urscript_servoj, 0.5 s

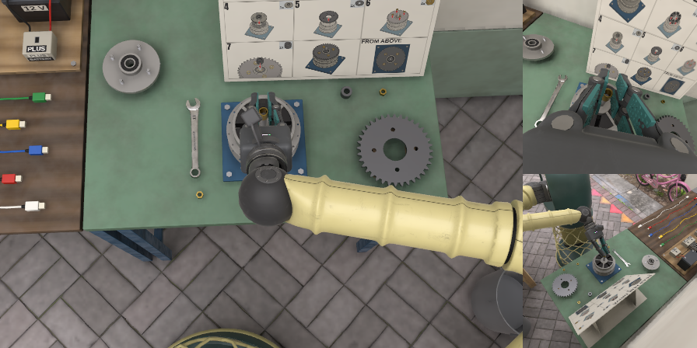R joints 112 30 83 129 52 74 89, 661 91 178, 76 28 -59, 35 -94 0, 16. Torso joints 508. Camera 310 -22 1115, 25 8 -97, 31 -95 0
servoj([1.9493, 0.5247, 1.4464, 2.2559, 0.9101, 1.2924, 1.5517])
rq_move(220)
set_torso([0.508])

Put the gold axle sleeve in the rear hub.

servoj([1.9288, 0.5239, 1.4268, 2.2649, 0.8732, 1.2908, 1.5697])
rq_move(255)
